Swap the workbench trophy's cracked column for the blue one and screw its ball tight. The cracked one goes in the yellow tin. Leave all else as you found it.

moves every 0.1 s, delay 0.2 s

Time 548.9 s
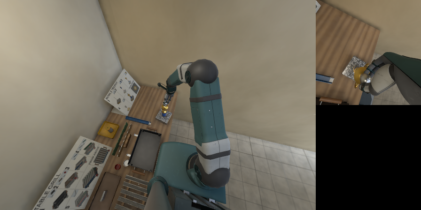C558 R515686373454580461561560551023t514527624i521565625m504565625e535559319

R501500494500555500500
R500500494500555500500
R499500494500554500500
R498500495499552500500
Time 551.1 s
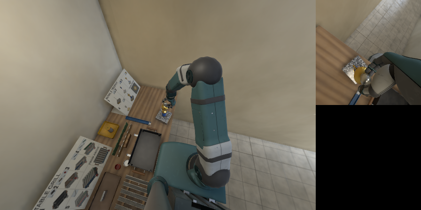C558 R515686373441580511579560485037t515521624i521573625m504573625e534556316

R497500506500443500500
R496500506500442500500
R495500505500442500500
R494499503500441500500
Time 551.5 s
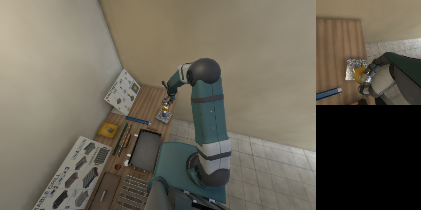C558 R515686374451580465565560546037t515521624i521573625m504573625e535559320

R494499502500440500500
R494500500500440500500
R493500499500439500500
R493500498500439500500
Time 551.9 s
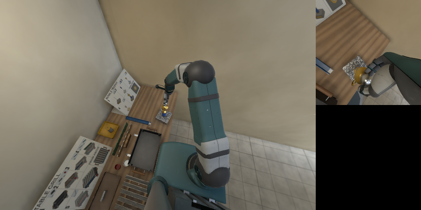C558 R514686373493580440509561579037t515521624i521573625m504573625e532563322

R494500496500438500500
R496500495500438500500
R497500494500438500500
R498499494500439500500
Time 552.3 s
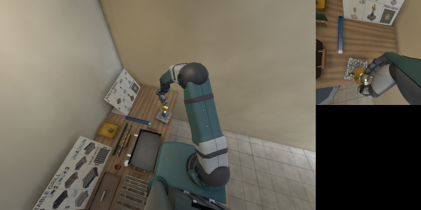C558 R513686373542580456445560557037t515521624i521573625m504573625e528564322

R499499493500439500500
R501500492500439500500
R502500493500440500500
R503500494500441500500
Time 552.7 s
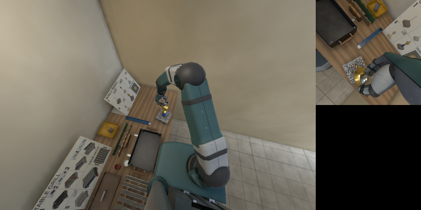C558 R513686372560580504420560495037t515521624i521573625m504573625e525562319

R504500495500442500500
R505500496500443500500
R506500498500445500500
R506500498500452500500
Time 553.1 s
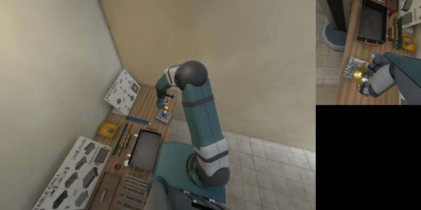C558 R514686371538580547450560438037t515521624i521573625m504573625e525558315

R504499499500462500500
R502500500499479500500
R501500500
R500500500500499500500
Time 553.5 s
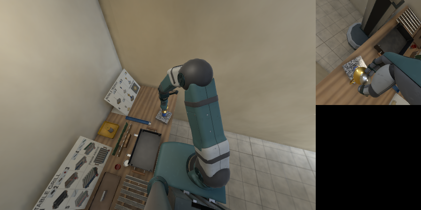C558 R514686371508580560489560421037t515521624i521573625m504573625e527556314

hold
hold
Rt500505500i500496500m500495500
R500500501500501500500
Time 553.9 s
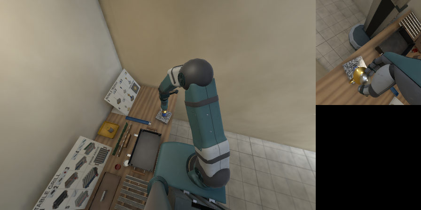C558 R514686371508580560490560421037t515521624i521573625m504573625e527555314

R500500501500502500500t500505500m500495500
Rt500504500i500496500m500495500
R500500499500501500500t500499500i500496500m500495500
R500500499500502500500i500499500m500497500
